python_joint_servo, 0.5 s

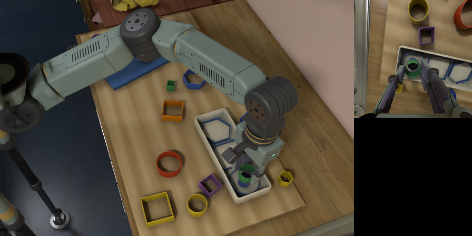R joints -3 111 84 74 71 101 93, 696 -341 987, 0 0 -100, -24 97 0, 37. Torso joints 604. Base. Camera 402 -672 1727, 21 56 -80, 94 -34 1
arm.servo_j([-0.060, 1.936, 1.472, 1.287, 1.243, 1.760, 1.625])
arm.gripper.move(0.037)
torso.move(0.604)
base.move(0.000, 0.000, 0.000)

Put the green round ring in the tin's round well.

arm.servo_j([-0.068, 1.921, 1.480, 1.308, 1.252, 1.744, 1.619])
arm.gripper.move(0.034)
